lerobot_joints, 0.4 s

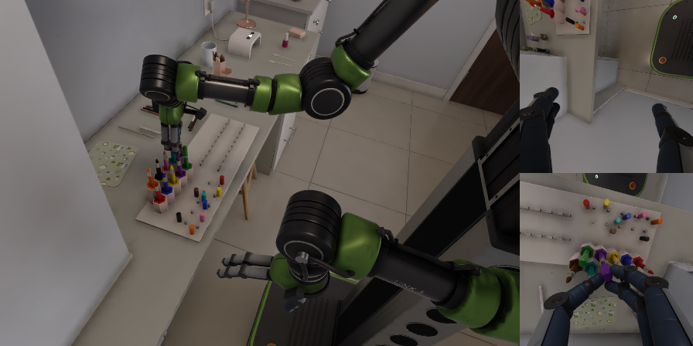R joints -20 22 74 -33 -98 -88, 580 -81 165, -3 12 -99, -24 96 12, 3, tips 0 -11 145, 12 13 147, -12 4 145. L joints 1 -42 140 0 -110 0, 246 222 206, 47 0 -88, -88 0 -47, 126, tips 0 75 145, 12 -74 147, -12 -74 147. Torso joints 740. Base. Camera 231 463 785, 13 -65 -75, -95 -31 11
{"right_j1.pos": -20.4, "right_j2.pos": 22.0, "right_j3.pos": 73.8, "right_j4.pos": -33.2, "right_j5.pos": -98.2, "right_j6.pos": -87.7, "right_grip.pos": 2, "right_thumb_x.pos": 0.0, "right_thumb_y.pos": -11.1, "right_thumb_z.pos": 145.2, "right_index_x.pos": 11.5, "right_index_y.pos": 13.3, "right_index_z.pos": 146.6, "right_middle_x.pos": -11.5, "right_middle_y.pos": 4.0, "right_middle_z.pos": 145.4, "left_j1.pos": 0.5, "left_j2.pos": -41.8, "left_j3.pos": 139.7, "left_j4.pos": 0.0, "left_j5.pos": -109.8, "left_j6.pos": -0.5, "left_grip.pos": 100, "left_thumb_x.pos": 0.0, "left_thumb_y.pos": 75.2, "left_thumb_z.pos": 145.4, "left_index_x.pos": 11.5, "left_index_y.pos": -74.1, "left_index_z.pos": 146.5, "left_middle_x.pos": -11.5, "left_middle_y.pos": -74.1, "left_middle_z.pos": 146.5, "t1.pos": 740.2, "forward.pos": 0.0, "left.pos": 0.0, "turn_left.pos": 0.0}

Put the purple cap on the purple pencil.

{"right_j1.pos": -20.1, "right_j2.pos": 22.5, "right_j3.pos": 67.7, "right_j4.pos": -32.9, "right_j5.pos": -93.3, "right_j6.pos": -84.8, "right_grip.pos": 0, "right_thumb_x.pos": 0.0, "right_thumb_y.pos": -7.7, "right_thumb_z.pos": 144.0, "right_index_x.pos": 11.5, "right_index_y.pos": 7.2, "right_index_z.pos": 144.6, "right_middle_x.pos": -11.5, "right_middle_y.pos": 3.8, "right_middle_z.pos": 145.4, "left_j1.pos": 0.6, "left_j2.pos": -41.8, "left_j3.pos": 139.7, "left_j4.pos": 0.0, "left_j5.pos": -109.8, "left_j6.pos": -0.5, "left_grip.pos": 100, "left_thumb_x.pos": 0.0, "left_thumb_y.pos": 75.2, "left_thumb_z.pos": 145.4, "left_index_x.pos": 11.5, "left_index_y.pos": -74.1, "left_index_z.pos": 146.5, "left_middle_x.pos": -11.5, "left_middle_y.pos": -74.1, "left_middle_z.pos": 146.5, "t1.pos": 740.2, "forward.pos": 0.1, "left.pos": 0.0, "turn_left.pos": 0.0}
